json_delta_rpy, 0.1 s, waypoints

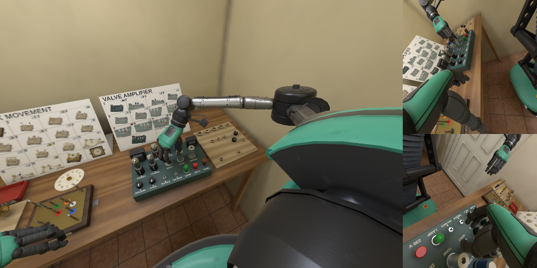R 414 -168 145, -2 2 -100, -20 98 3, 34, tips 15 22 124, 24 72 125, 6 71 125, -10 41 66, -21 39 59. L 316 242 163, 0 0 -100, -26 97 0, 96, tips 15 12 123, 21 -106 124, 4 -106 125, -13 -107 122, -28 -104 102. Base. Head -37 42. Camera 74 -51 589, 58 -45 -68, -60 -80 1

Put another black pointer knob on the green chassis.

{"right": {"position": {"x": -2.5, "y": -118.8, "z": -0.8}, "rotation": {"roll": -0.3, "pitch": 0.1, "yaw": -31.4}, "grip": 0.35, "thumb": {"thumb_x": 0.1, "thumb_y": -0.2, "thumb_z": 0.0}, "index": {"index_x": -0.3, "index_y": -0.3, "index_z": 0.0}, "ring": {"ring_x": -0.1, "ring_y": -0.1, "ring_z": -0.5}, "little": {"little_x": -0.4, "little_y": 0.0, "little_z": -0.6}}, "left": {"position": {"x": 0.3, "y": 0.6, "z": 0.4}}, "base": {"forward": -0.1, "left": 0.0, "turn_left": 0.0}, "head": {"pan": 0.2, "tilt": -0.2}}
